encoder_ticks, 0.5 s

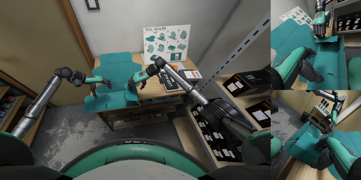R joints 40 21 -43 78 81 -76 -69, 458 -9 911, -2 16 -99, -16 97 16, 48, tips 15 15 124, 21 78 125, 4 78 126, -12 79 121, -28 81 109. L joints 9 40 -10 107 70 -76 -21, 415 197 936, -19 -18 -97, -70 72 0, 84, tips 15 3 124, 21 -96 125, 4 -96 125, -13 -96 122, -27 -95 107. Torso joints 361. Base. Head 0 53. Camera 86 0 1409, 58 0 -81, 0 -100 0
2503,2284,1555,2931,2974,1179,1264,48,15,15,124,21,78,125,4,78,126,-12,79,121,-28,81,109,2152,2505,1931,3267,2844,1188,1804,84,15,3,124,21,-96,125,4,-96,125,-13,-96,122,-27,-95,107,361,0,0,2048,2047,2647

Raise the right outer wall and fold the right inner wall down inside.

2503,2284,1553,2927,2972,1181,1264,49,15,15,124,21,80,126,4,78,126,-12,79,121,-28,81,109,2037,2512,2077,3284,2892,1237,1932,84,15,2,124,21,-96,125,4,-96,125,-13,-97,122,-27,-97,106,361,0,0,2048,2049,2646
